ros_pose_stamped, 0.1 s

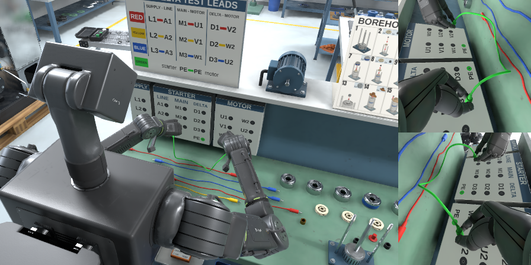R 643 -144 121, 62 -29 -73, 47 88 5, 2, tips 12 28 105, 13 48 106, 5 38 53, -8 36 47, -18 35 42. L 641 99 120, 61 30 -73, -49 87 -5, 2, tips 12 -29 105, 13 -49 106, 5 -38 53, -8 -36 47, -19 -35 43. Base. Camera -260 -311 889, 75 25 -61, 33 -94 2
right_pose: {position: {x: 0.6434, y: -0.1444, z: 0.1205}, orientation: {x: 0.237, y: 0.898, z: -0.066, w: 0.364}}
right_gripper: {position: 0.0023}
right_thumb: {thumb_x: 0.0120, thumb_y: 0.0280, thumb_z: 0.1046}
right_index: {index_x: 0.0132, index_y: 0.0481, index_z: 0.1063}
right_middle: {middle_x: 0.0053, middle_y: 0.0378, middle_z: 0.0527}
right_ring: {ring_x: -0.0084, ring_y: 0.0356, ring_z: 0.0466}
right_little: {little_x: -0.0183, little_y: 0.0353, little_z: 0.0424}
left_pose: {position: {x: 0.6411, y: 0.0991, z: 0.1203}, orientation: {x: -0.246, y: 0.897, z: 0.071, w: 0.359}}
left_gripper: {position: 0.0020}
left_thumb: {thumb_x: 0.0119, thumb_y: -0.0290, thumb_z: 0.1047}
left_index: {index_x: 0.0130, index_y: -0.0493, index_z: 0.1063}
left_middle: {middle_x: 0.0053, middle_y: -0.0381, middle_z: 0.0527}
left_ring: {ring_x: -0.0081, ring_y: -0.0356, ring_z: 0.0467}
left_little: {little_x: -0.0187, little_y: -0.0352, little_z: 0.0428}
base: {forward: 0.0000, left: 0.0000, turn_left: 0.000}

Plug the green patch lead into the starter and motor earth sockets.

right_pose: {position: {x: 0.6480, y: -0.1339, z: 0.1074}, orientation: {x: 0.138, y: 0.923, z: -0.039, w: 0.358}}
right_gripper: {position: 0.0000}
right_thumb: {thumb_x: 0.0140, thumb_y: 0.0412, thumb_z: 0.1005}
right_index: {index_x: 0.0154, index_y: 0.0346, index_z: 0.1015}
right_middle: {middle_x: 0.0052, middle_y: 0.0378, middle_z: 0.0527}
right_ring: {ring_x: -0.0088, ring_y: 0.0351, ring_z: 0.0472}
right_little: {little_x: -0.0180, little_y: 0.0353, little_z: 0.0423}
left_pose: {position: {x: 0.6468, y: 0.0553, z: 0.1083}, orientation: {x: -0.147, y: 0.922, z: 0.044, w: 0.354}}
left_gripper: {position: 0.0000}
left_thumb: {thumb_x: 0.0136, thumb_y: -0.0423, thumb_z: 0.1008}
left_index: {index_x: 0.0156, index_y: -0.0362, index_z: 0.1020}
left_middle: {middle_x: 0.0052, middle_y: -0.0381, middle_z: 0.0522}
left_ring: {ring_x: -0.0081, ring_y: -0.0357, ring_z: 0.0465}
left_little: {little_x: -0.0186, little_y: -0.0352, little_z: 0.0429}
base: {forward: -0.0001, left: -0.0001, turn_left: 0.000}
